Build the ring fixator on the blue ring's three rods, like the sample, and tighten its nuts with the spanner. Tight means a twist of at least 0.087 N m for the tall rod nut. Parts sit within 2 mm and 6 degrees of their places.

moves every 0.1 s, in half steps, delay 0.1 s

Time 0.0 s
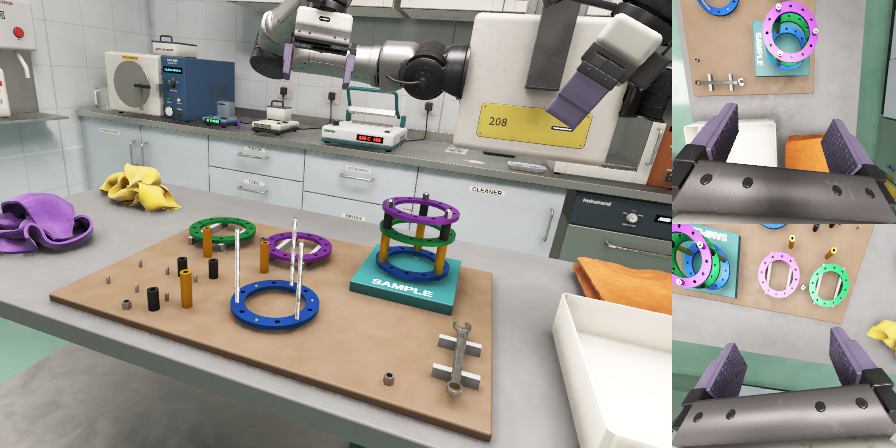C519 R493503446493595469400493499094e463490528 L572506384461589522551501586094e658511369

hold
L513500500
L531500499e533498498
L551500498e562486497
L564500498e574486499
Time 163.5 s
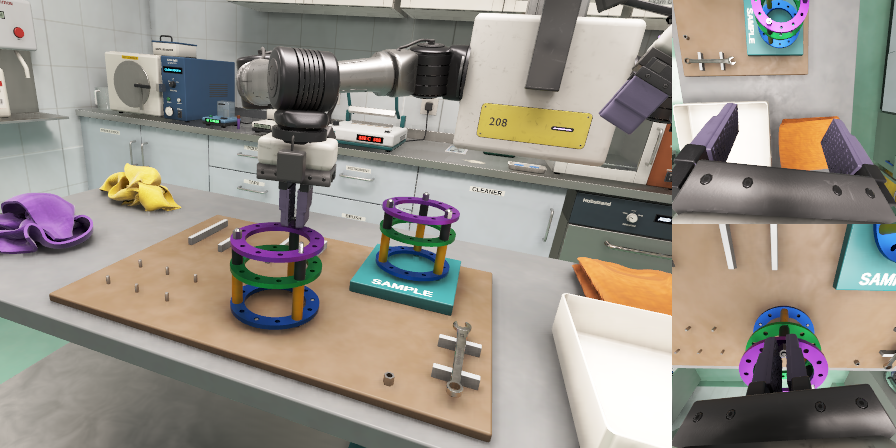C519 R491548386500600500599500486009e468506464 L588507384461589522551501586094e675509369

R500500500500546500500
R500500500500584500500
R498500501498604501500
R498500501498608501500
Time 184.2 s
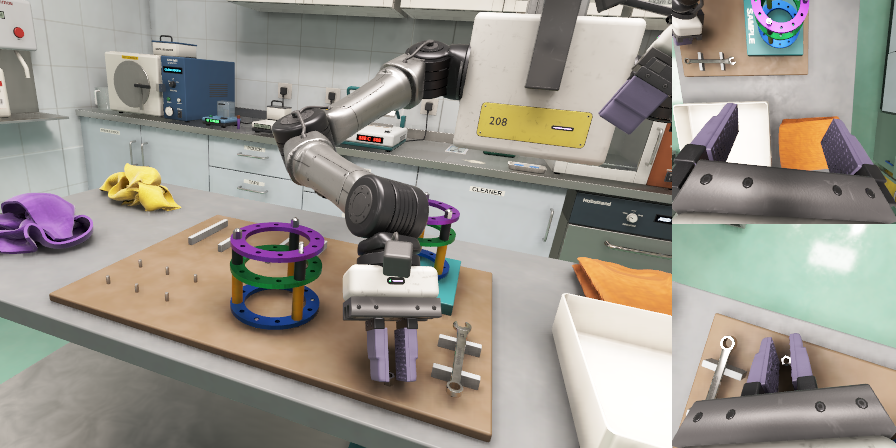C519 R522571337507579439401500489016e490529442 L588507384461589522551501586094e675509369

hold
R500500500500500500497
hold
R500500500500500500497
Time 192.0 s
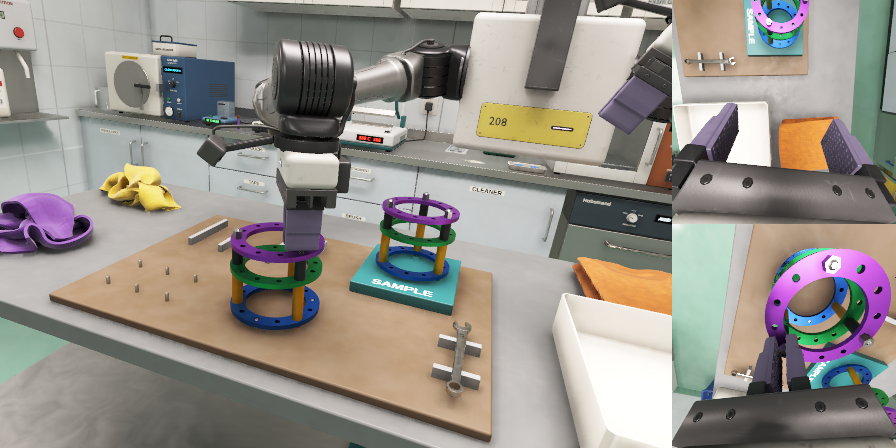C519 R494547364500600500497500600009e482514444 L588507384461589522551501586094e675509369

R502500499500610500500
R502500499497602499510
R501500497497566499507
R500500500500518500500
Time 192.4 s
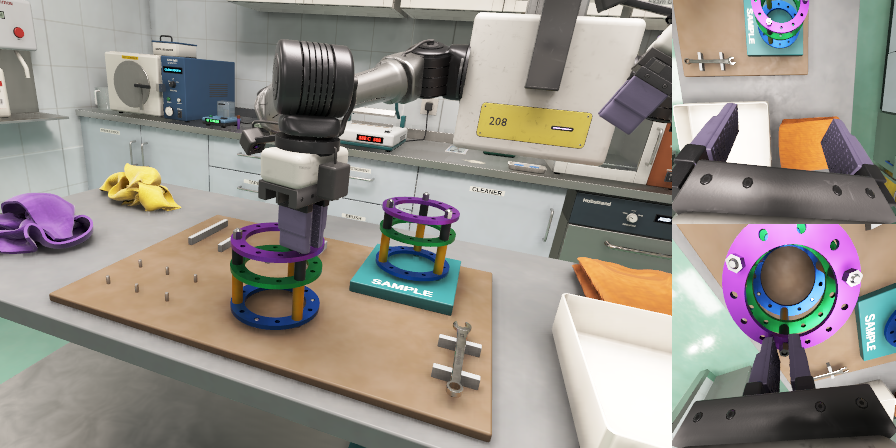C519 R495547364500600499567500574019e483517444 L588506384461589522551501586094e675509369

R500502500502458499500
R500500500500414500500
R500500500500396500500
R500500500500392500500
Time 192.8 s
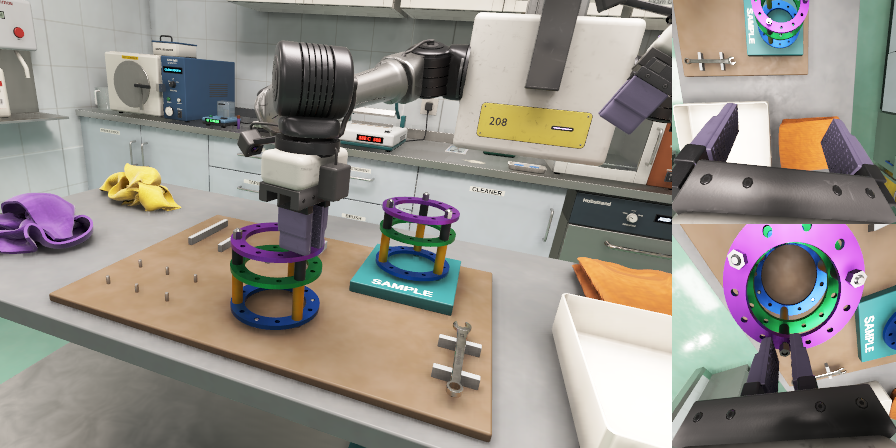C519 R495547364500600500535500594016e482515444 L588507384461589522551501586094e675509369

R500500500500392500500
R500500500500392500500
R500498500500392500500
R500500500500392500500
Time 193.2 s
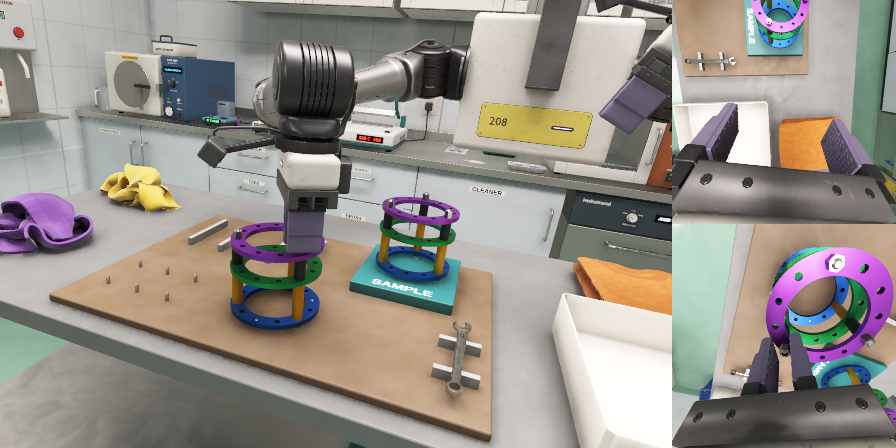C519 R495547364500600500457500590016e481512444 L588507384461589522551501586094e675509369

R500500500500392500500
R500500500500392500500
R498500501500392500500
R498500501500392500500
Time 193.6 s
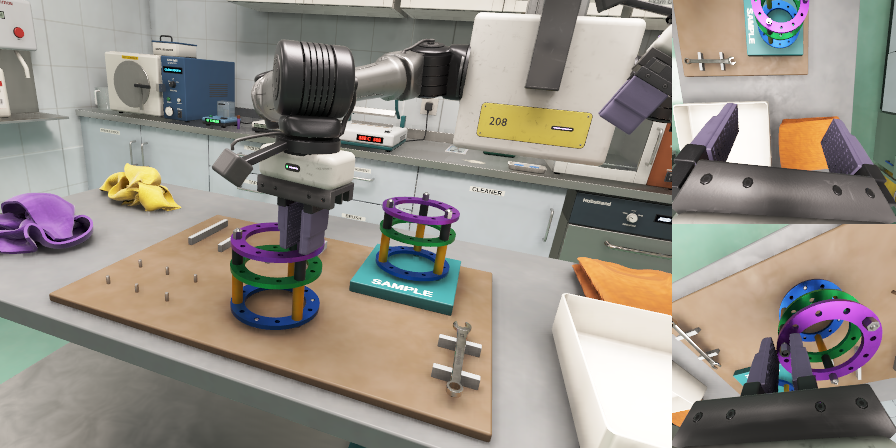C519 R495547364500600500405500531016e481510444 L588507384461589522551501586094e675509369

R500500500500392500500
R502500499500392500500
R500500500500392500500
R500500500500392500500
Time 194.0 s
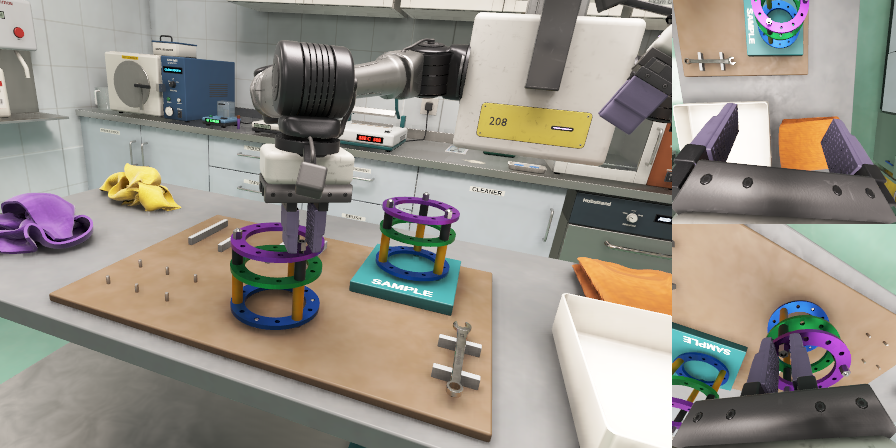C519 R495547364500600500412500453016e480508444 L588507384461589522551501586094e675509369

R500500500500392500500
R500500500500392500500
R500500500500392500500
R500498500500392500500
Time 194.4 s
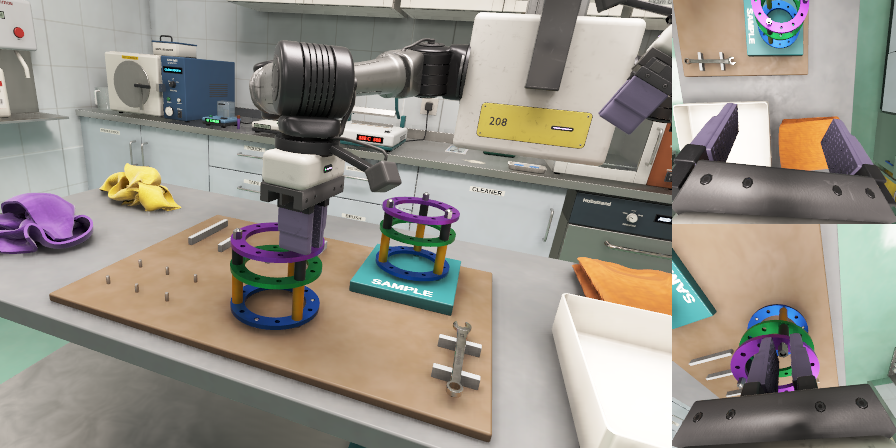C519 R495548364500600500472500404016e480507444 L588507384461589522551501586094e675509369

R500498500501392502500
R500500500501392502500
R500500500502392499500
R500500500502392499500
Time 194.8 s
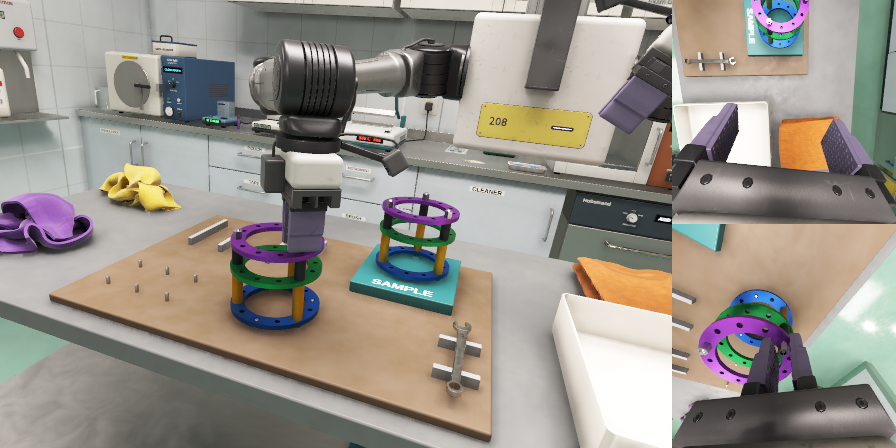C519 R495547364500600500550500414016e479505444 L588507384461589522551501586094e675509369

R500500500500392500500
R500500500500398500500
R500500500500436500500
hold
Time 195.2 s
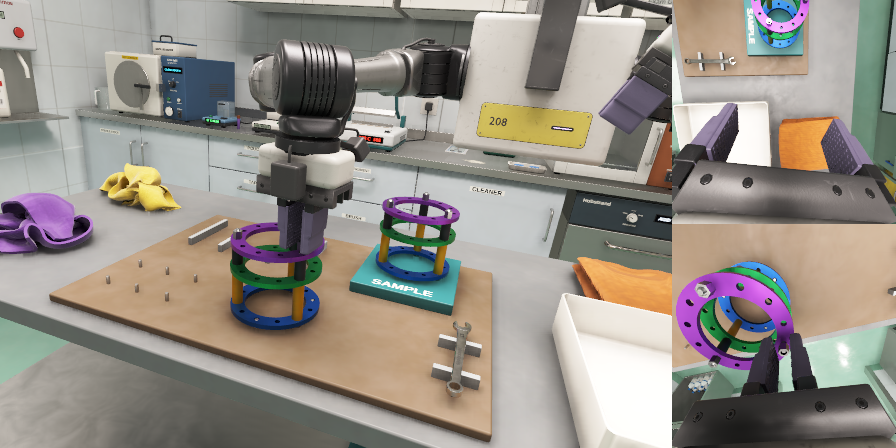C519 R495547364500600500596500471016e479504444 L588507384461589522551501586094e675509369

R500500500500496500500
hold
hold
R500500500500486500500
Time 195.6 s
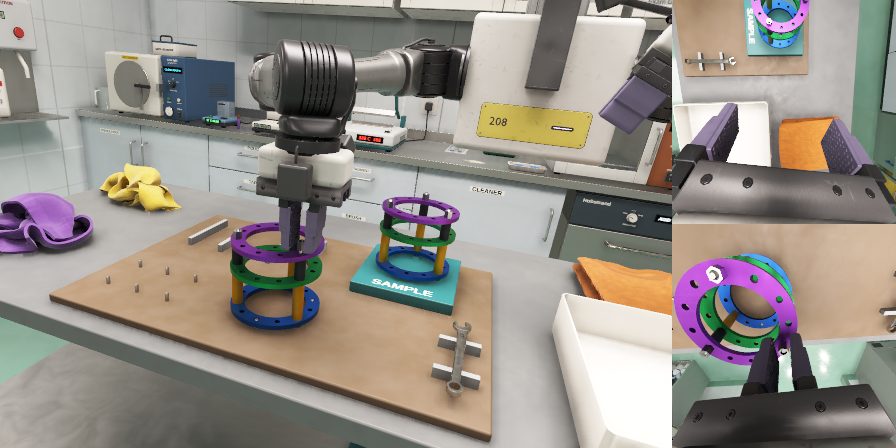C519 R495547364500600500597500475016e479504444 L588507384461589522551501586094e675509369

R500500500500470500500
R498500501500464500500
R499500503500466500500
R501500502500480500500
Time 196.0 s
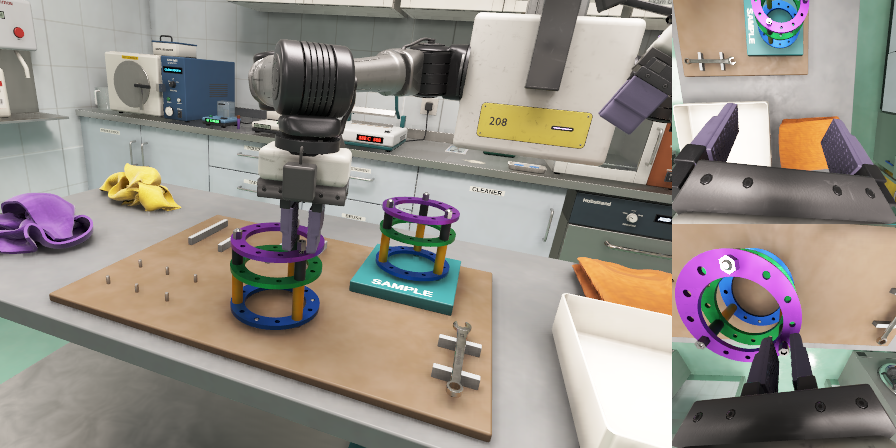C519 R495547364500600500600500496016e479504445 L588507384461589522551501586094e675509369

R500500500
hold
R500500500500500500497
R500500500500500500496
hold
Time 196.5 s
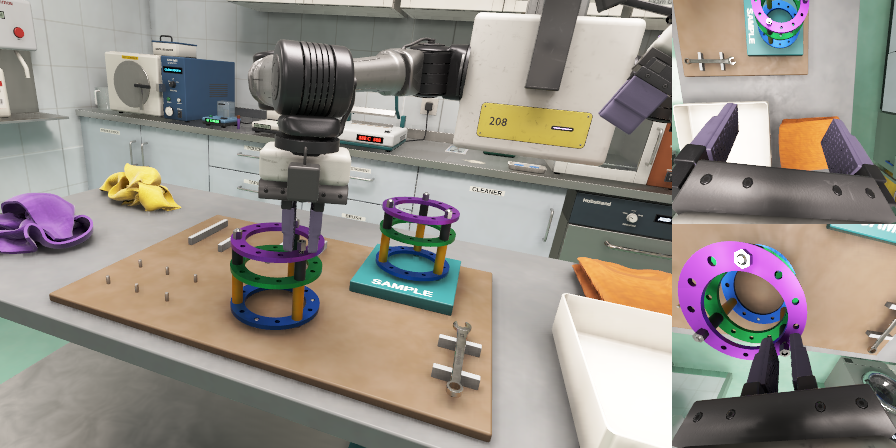C519 R495547364500600500600500502016e479504445 L588507384461589522551501586094e675509369

hold
R500500500500500500497
hold
R500500500500500500497
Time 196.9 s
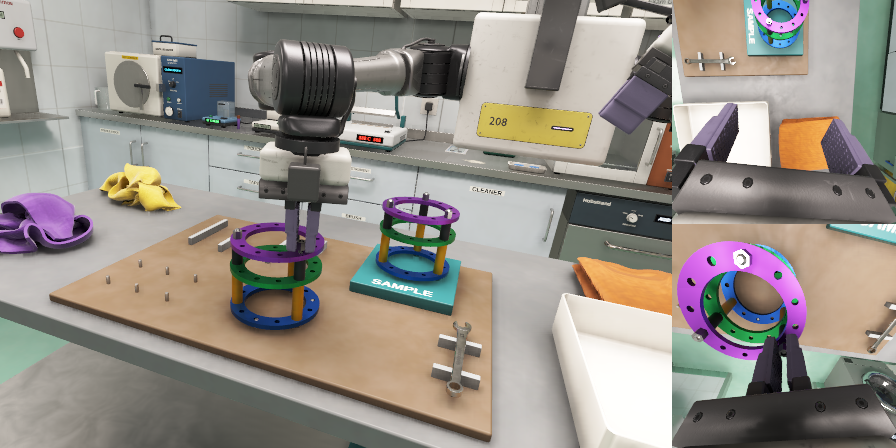C519 R495547364500600500600500502010e479504445 L588507384461589522551501586094e675509369

hold
R500500500500508500500
R500500500500544500500
R500500500500584500500
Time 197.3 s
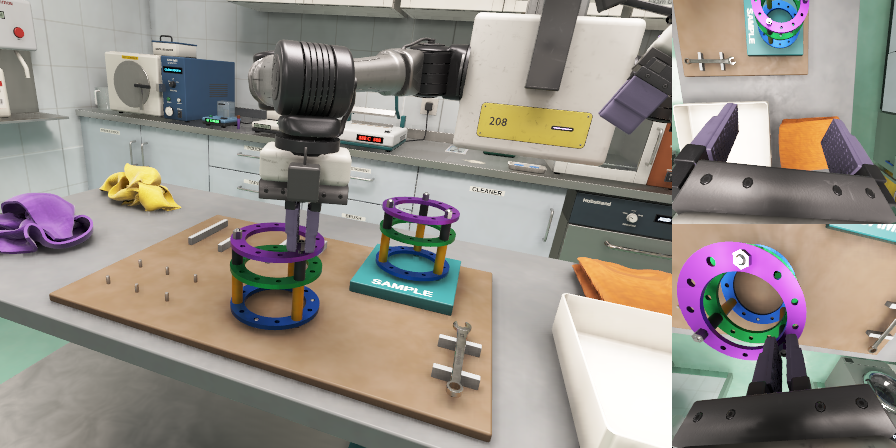C519 R495547364500600500600500496009e479504445 L588507384461589522551501586094e675509369

R500500500500604500500
R500500500500608500500
R500500500500608500500
R500500500500608500500
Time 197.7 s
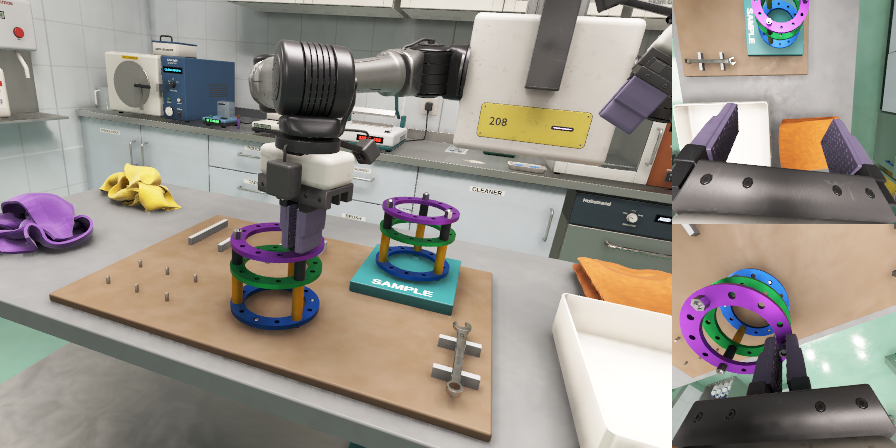C519 R495547364500600500569500428009e479505444 L588507384461589522551501586094e675509369

R498500501500608500500
R498500501500608500500
R500500500500608500500
R500500500500608500500
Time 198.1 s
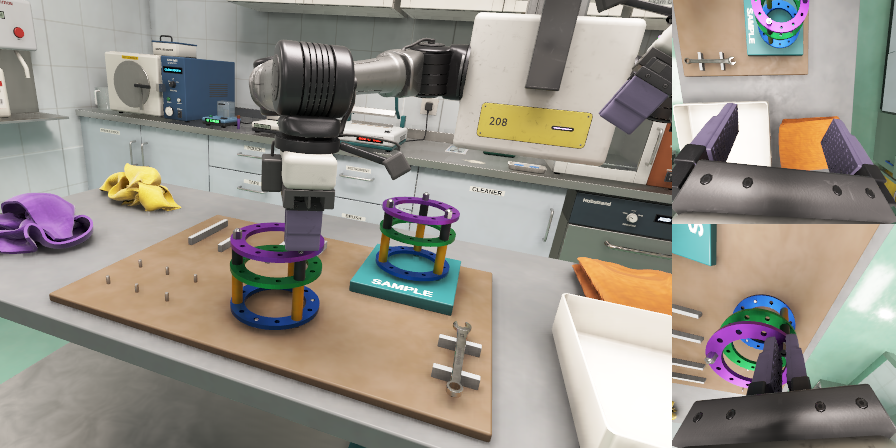C519 R495547364500600500496500400009e480506444 L588507384461589522551501586094e675509369

R500500500500608500500
R500500500500608500500
R498500501500608500500
R498500501500608500500
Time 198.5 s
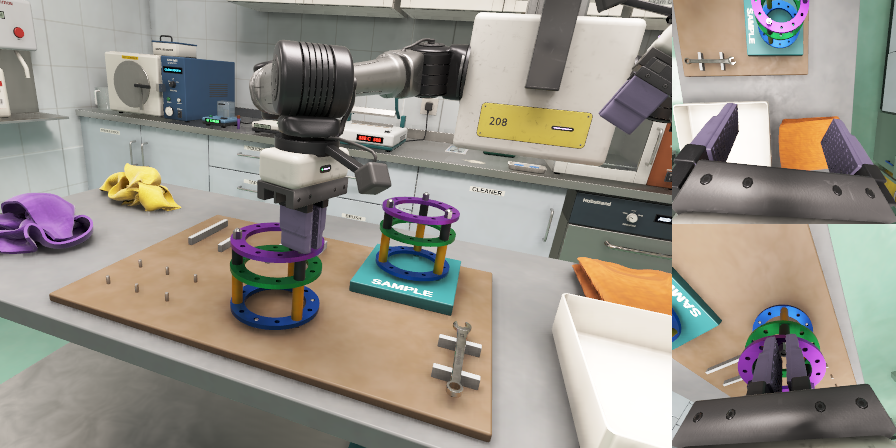C519 R495547364501600500425500434009e480508444 L588507384461589522551501586094e675509369

R500500500501608502500
R500500500501608502500
R500500500500608500500
R498500501498608501500
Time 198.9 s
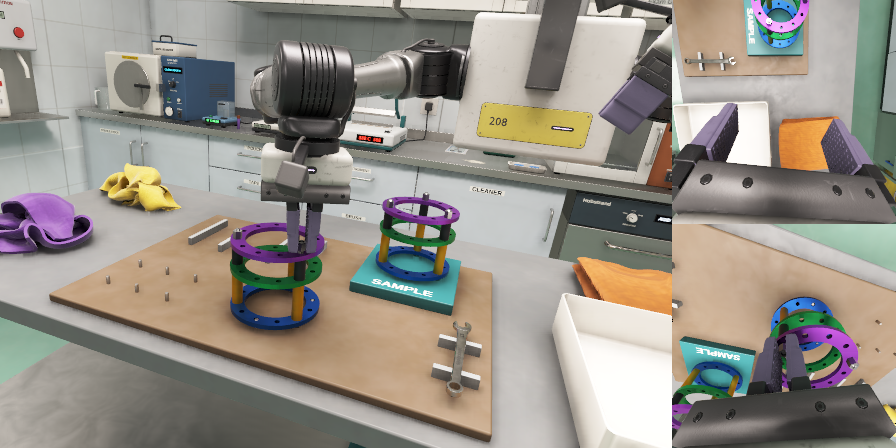C519 R495548364500600500400500508009e480510444 L588507384461589522551501586094e675509369

R500500500499608503500
R500500500500608500500
R500500500500608500500
R500500500500610500500
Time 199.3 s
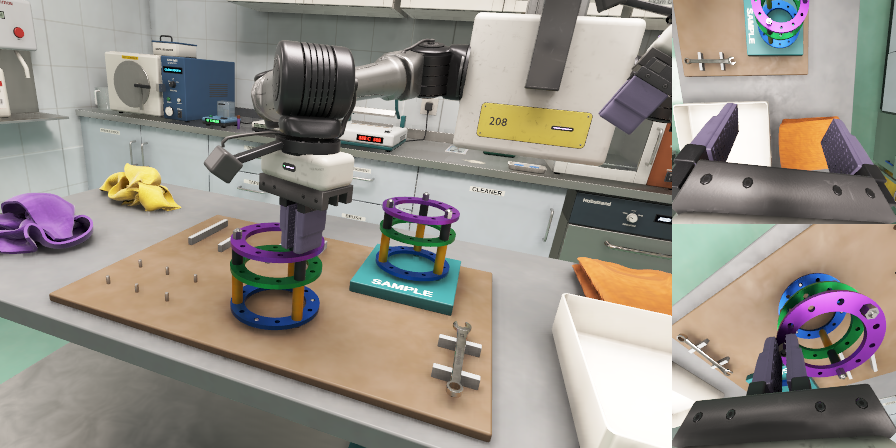C519 R495547364500600500436500577009e481512444 L588507384461589522551501586094e675509369

R500500500500610500500
R500500500500608500500
R500500500500608500500
R500500500500600500508
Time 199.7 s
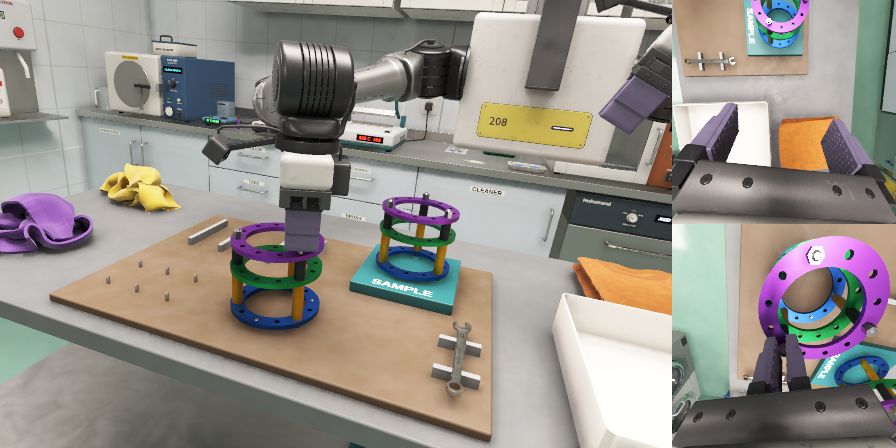C519 R495548364500600500512500599009e482514444 L588507384461589522551501586094e675509369

R500500500500564500500
hold
hold
R500500500500492500500
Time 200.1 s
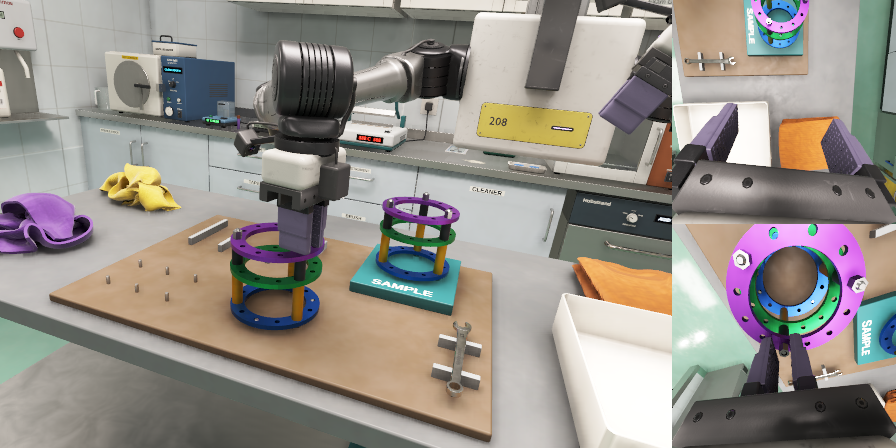C519 R495548364500600500549500587017e482515444 L588507384461589522551501586094e675509369

R500500500500456500500
R500500500500416500500
R500500500500396500500
R500500500500392500500
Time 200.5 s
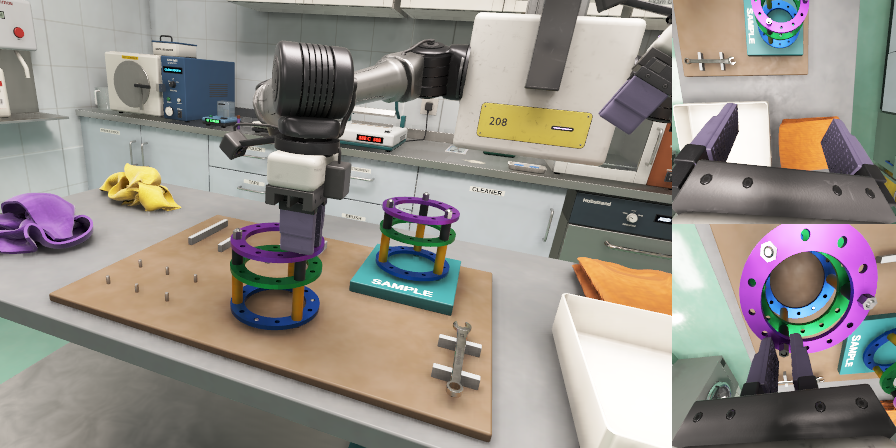C519 R495548364500600500509500600017e481513444 L588507384461589522551501586094e675509369

R500500500500390500500
R500500500500392500500
R498498501500392500500
R498500501500392500500
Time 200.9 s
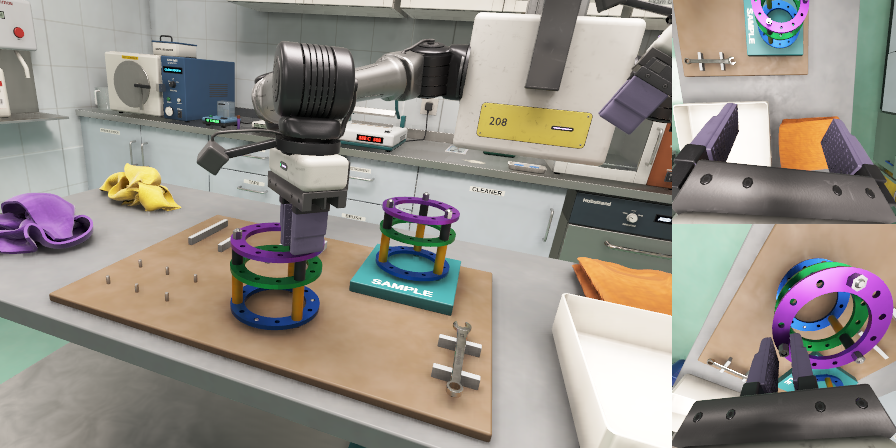C519 R495548364500600500434500575017e481511444 L588507384461589522551501586094e675509369

R500500500500392500500
R502500499500392500500
R500500500500392500500
R500500500500392500500
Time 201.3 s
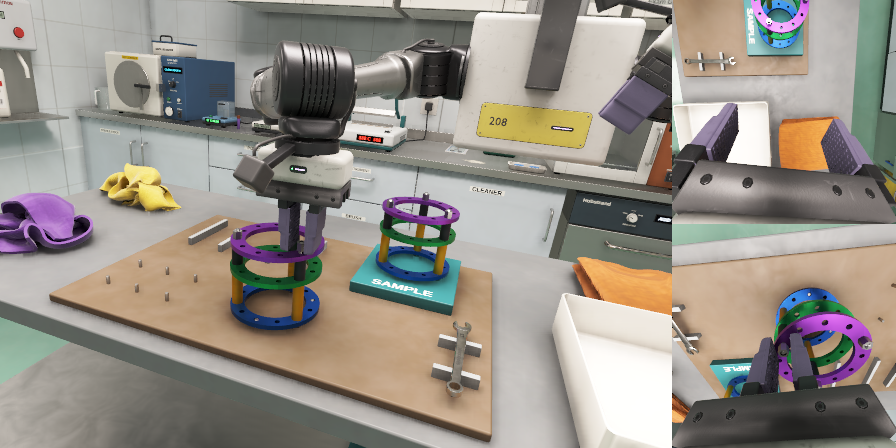C519 R495548364500600500400500505017e480509444 L588507384461589522551501586094e675509369

R500500500502392499500
R500500500502392499500
R500500500500392500500
R500500500500392500500
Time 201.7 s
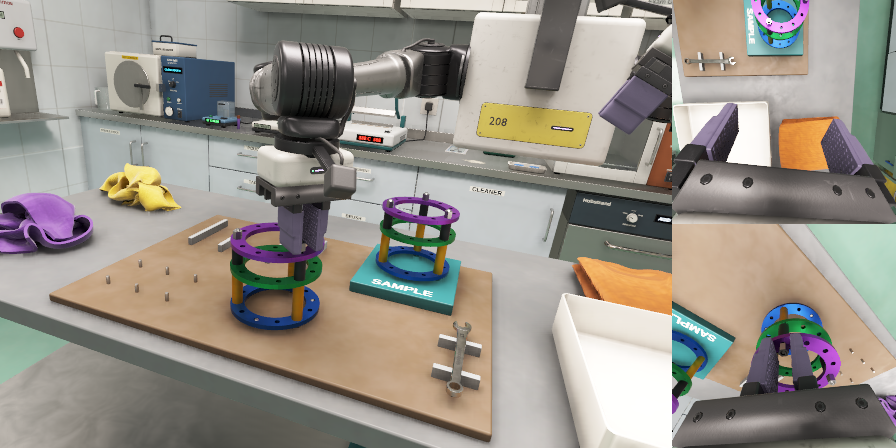C519 R495548364500600500427500431017e480507444 L588507384461589522551501586094e675509369

R500498500500392500500
R500500500500392500500
R500500500500392500500
R500500500500392500500
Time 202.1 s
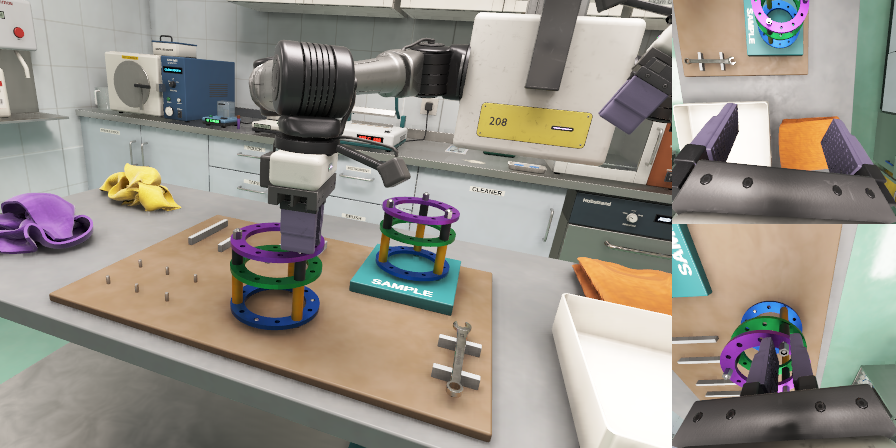C519 R495548364500600500499500400017e479506445 L588507384461589522551501586094e675509369

R500500500500392500500
R500500500500392500500
R500500500502392499500
R500500500502392499500
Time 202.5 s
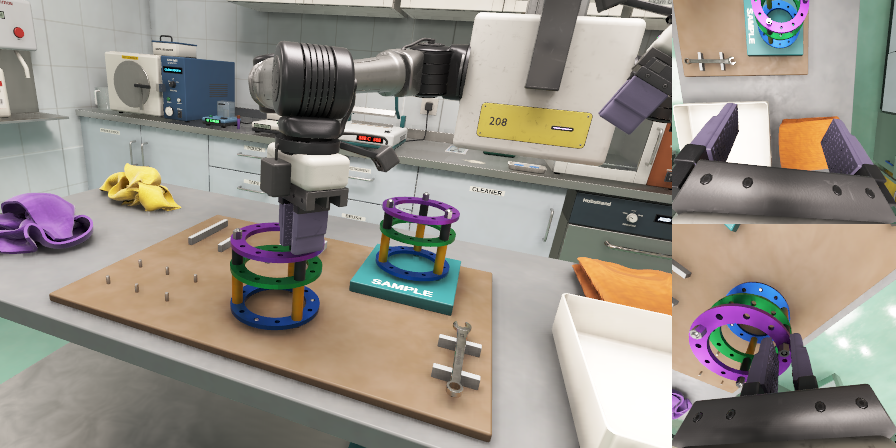C519 R495548364500600499572500430017e479504445 L588507384461589522551501586094e675509369

R500500500500392500500
R500500500500398500500
R500500500500436500500
R500500500500478500500
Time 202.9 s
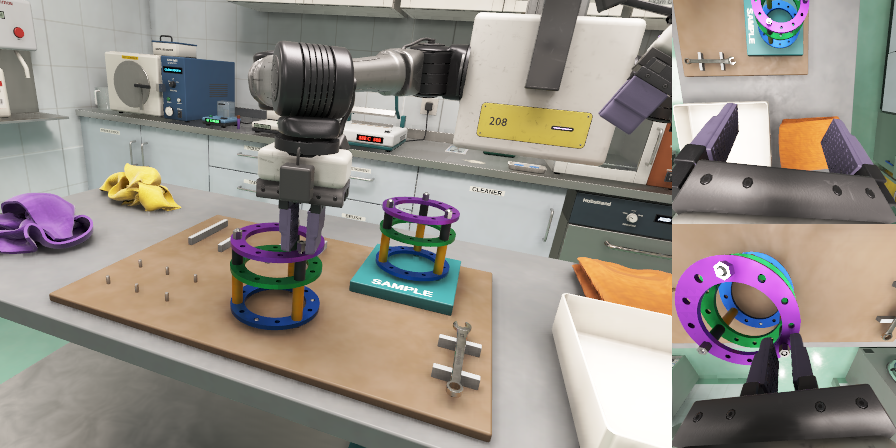C519 R495548364500600500600500498017e479504444 L588507384461589522551501586094e675509369

hold
hold
R500500500500500500497
R500500500500500500496
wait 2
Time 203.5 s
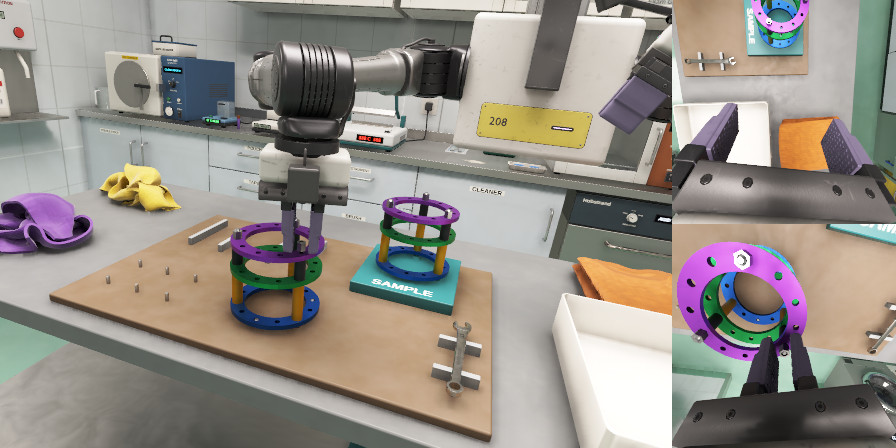C519 R495548364500600500600500502014e479504444 L588507384461589522551501586094e675509369

hold
R500500500500500500497
hold
R500500500500500500497
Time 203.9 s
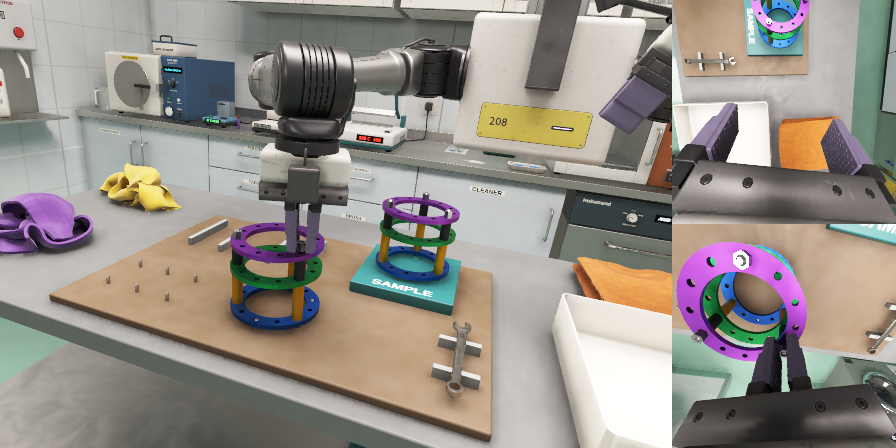C519 R495548364500600500600500502010e479504444 L588507384461589522551501586094e675509369

hold
hold
R500500500500524500500
R500500500500566500500
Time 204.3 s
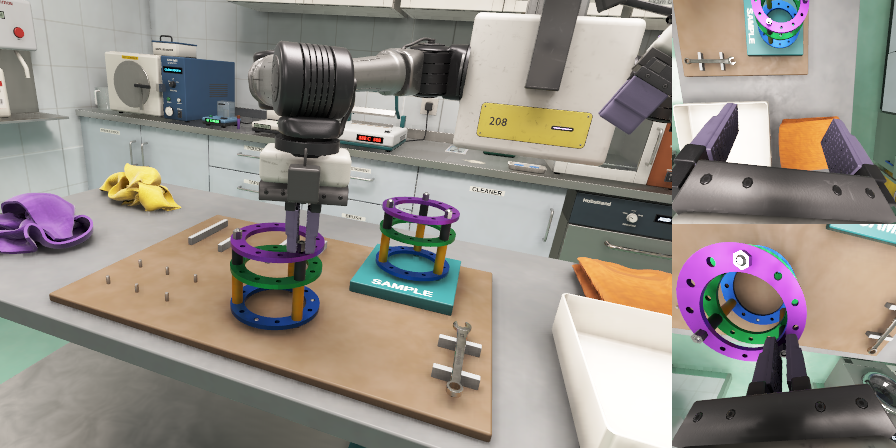C519 R495548364500600500600500495009e479504444 L588507384461589522551501586094e675509369

R500500500498596501500
R500500500498608501500
R498500501500608500500
R498500501500608500500
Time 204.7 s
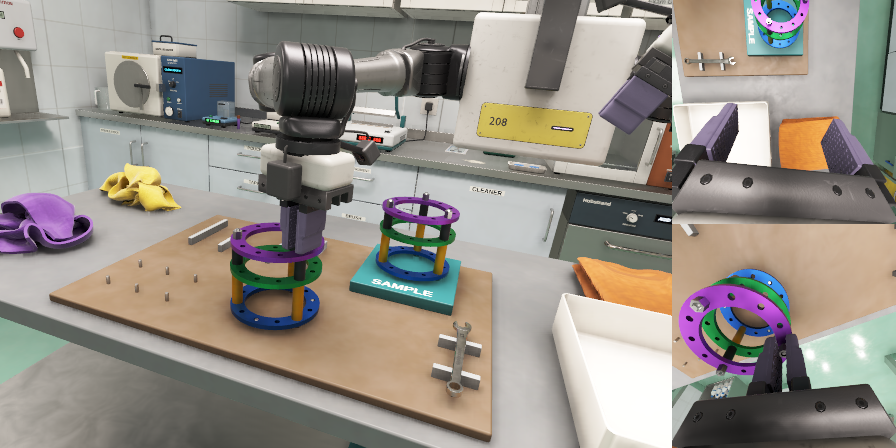C519 R495548364500600500569500428009e479505445 L588507384461589522551501586094e675509369

R498500501500608500500
R498500501500608500500
R500500500500608500500
R500500500500608500500
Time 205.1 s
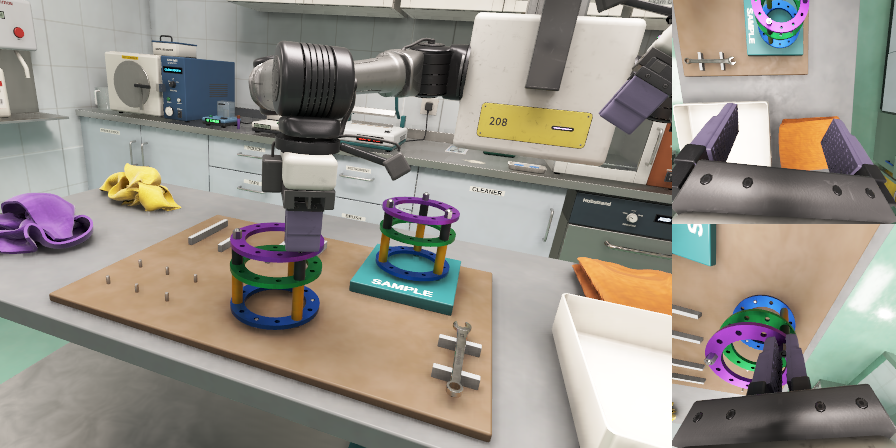C519 R495548364500600500496500400009e479506445 L588507384461589522551501586094e675509369

R498500501500608500500
R498500501500608500500
R500500500500608500500
R500500500501608502500
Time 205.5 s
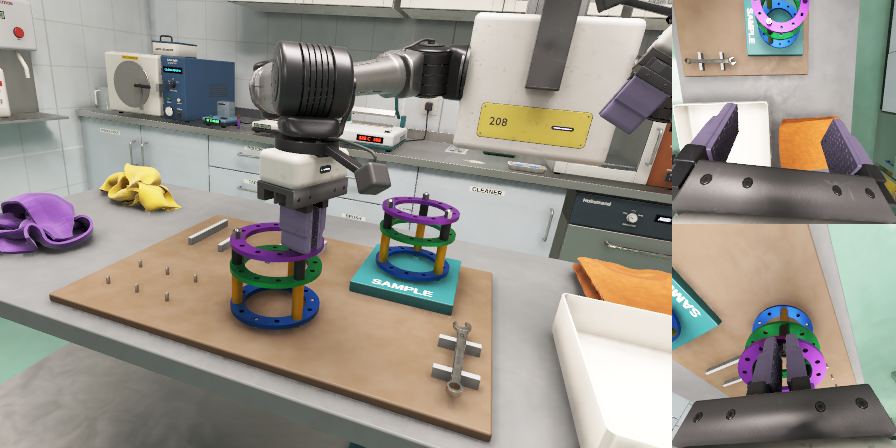C519 R495548364501600500425500434009e480507445 L588506384461589522551501586094e675509369

R500500500501608502500
R500500500500608500500
R500500500498608501500
R500500500498608501500
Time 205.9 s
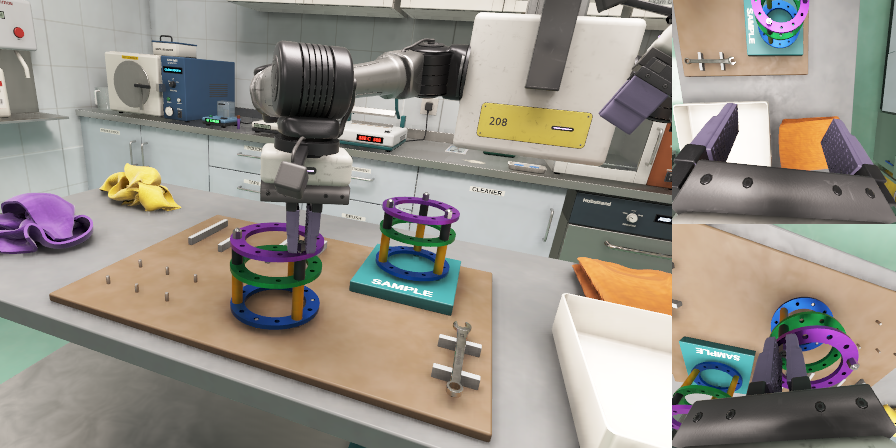C519 R495548364500600500400500508009e480509444 L588507384461589522551501586094e675509369

R500500500500608500500
R500500500500608500500
R500500500500608500500
R500500500500608500500
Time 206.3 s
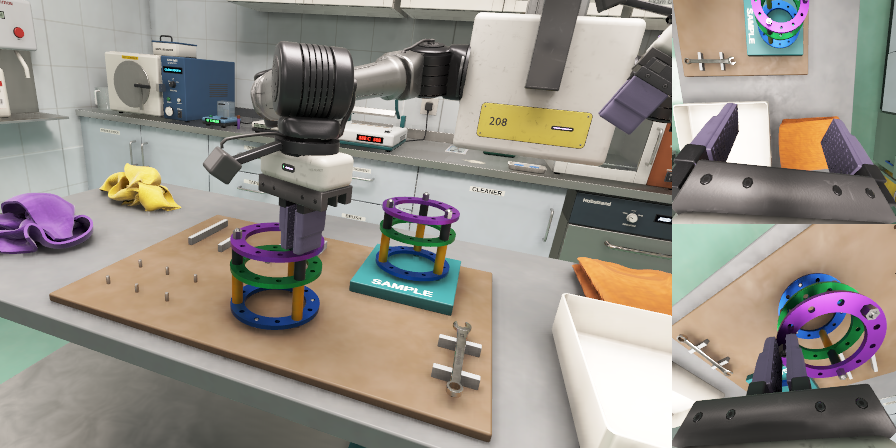C519 R495548364500600500437500577009e481511444 L588507384461589522551501586094e675509369

R500500500500608500500
R500500500500608500500
R500500500500608500500
R500500500498608501500
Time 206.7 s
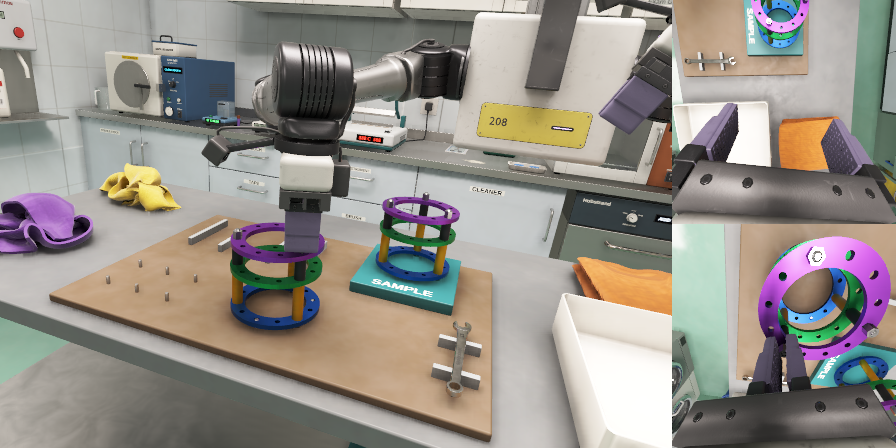C519 R495548364500600500512500599009e481513444 L588507384461589522551501586094e675509369

R500500500498584501508
R500500500500542500500
hold
hold
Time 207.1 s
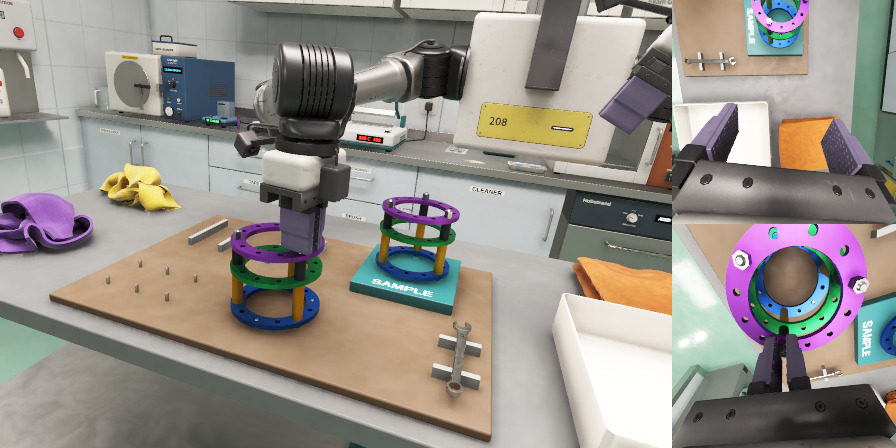C519 R495548364500600500549500587013e482514444 L588507384461589522551501586094e675509369

hold
hold
R500500500500476500500
R500498500500432500500
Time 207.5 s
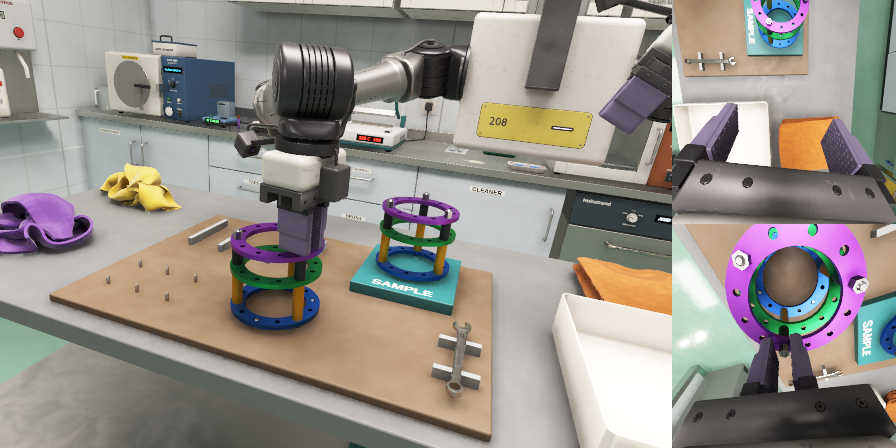C519 R495548364500600500543500590017e482514444 L588507384461589522551501586094e675509369

R500498500500402500500
R500500500500394500500
R500502500500392500500
R500500500500392500500
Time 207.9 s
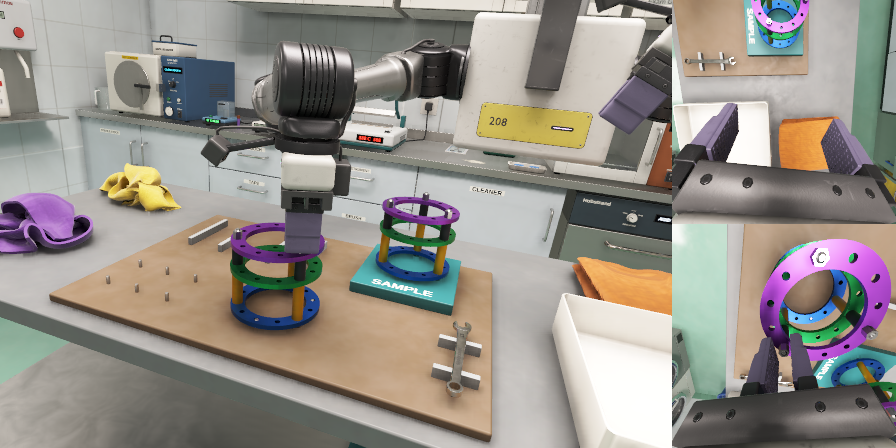C519 R495548364500600500469500595017e481512444 L588507384461589522551501586094e675509369

R498498501500392500500
R498500501500392500500
R500500500500392500500
R502500499500392500500
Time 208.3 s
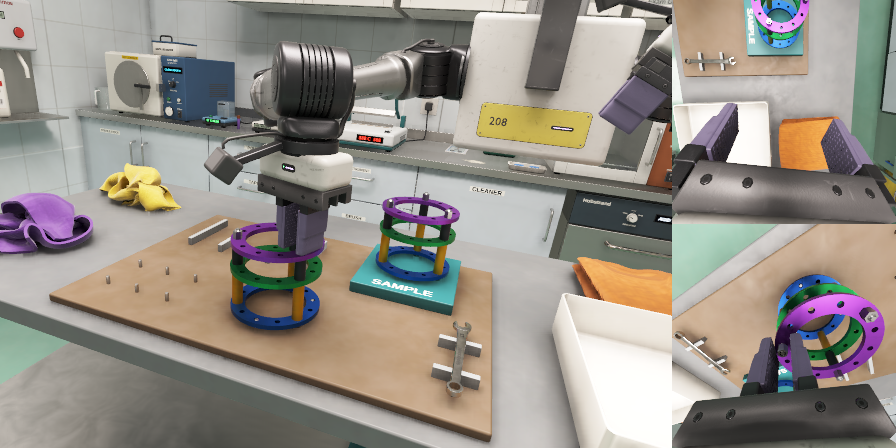C519 R495548364500600500410500543017e480510444 L588507384461589522551501586094e675509369

R500500500500392500500
R500500500500392500500
R500500500500392500500
R500500500500392500500
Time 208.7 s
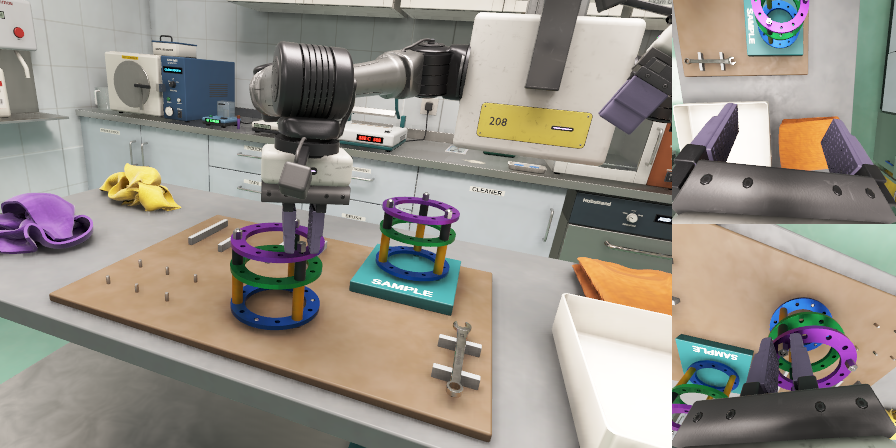C519 R495548364500600500406500465017e480508445 L588507384461589522551501586094e675509369

R500500500500392500500
R500500500500392500500
R500500500500392500500
R500500500500392500500
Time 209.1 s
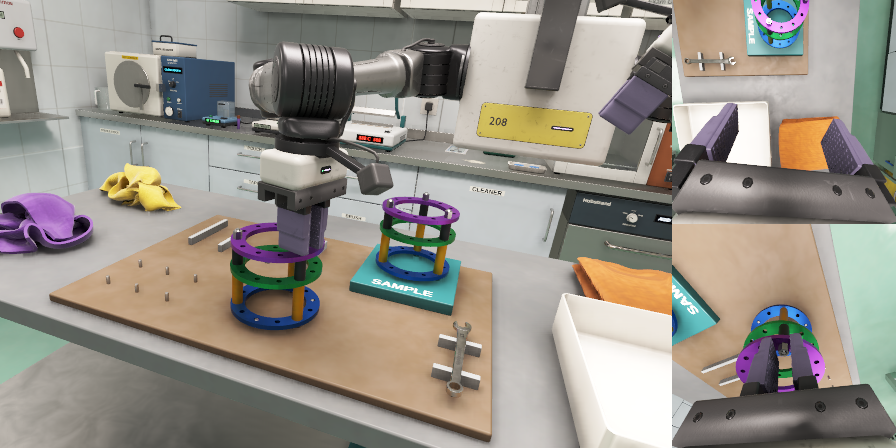C519 R495548364500600500460500408017e479506445 L588507384461589522551501586094e675509369

R500500500500392500500
R500500500501392502500
R500500500501392502500
R500500500502392499500
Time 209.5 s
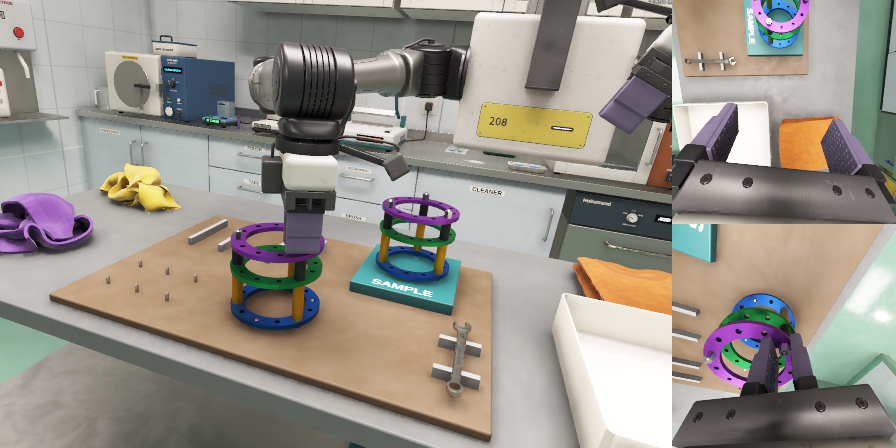C519 R495548364500600500539500408017e479505445 L588507384461589522551501586094e675509369

R500498500502392499500
R500500500500392500500
R500500500500392500500
R500500500500392500500
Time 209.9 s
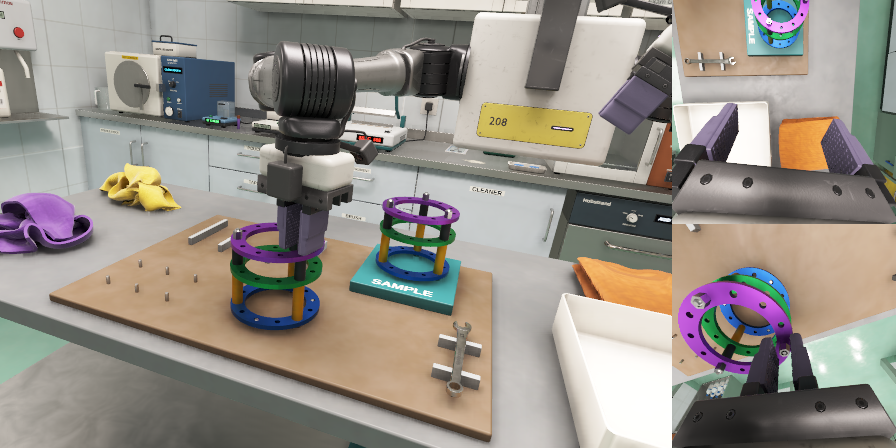C519 R495548364500600500593500464017e479504445 L588507384461589522551501586094e675509369

R500500500500416500500
R500500500500458500500
hold
hold
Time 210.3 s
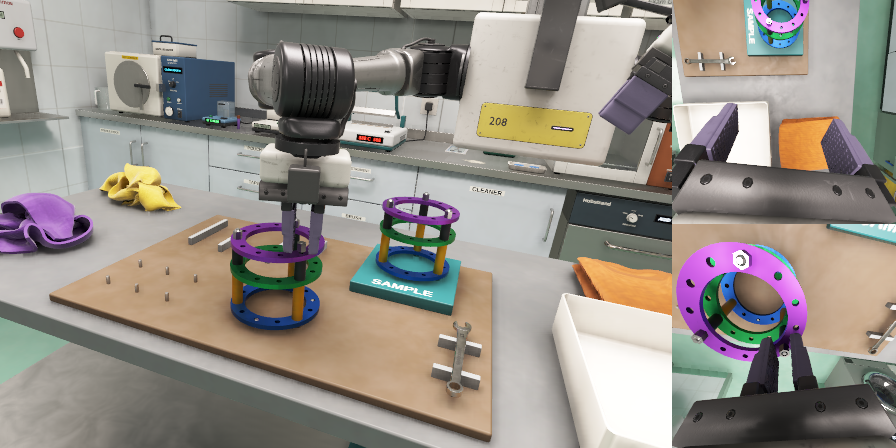C519 R495548364500600500600500502017e479503445 L588507384461589522551501586094e675509369

R500500500500502500497
hold
R500500500500500500500
R500500500500500500497
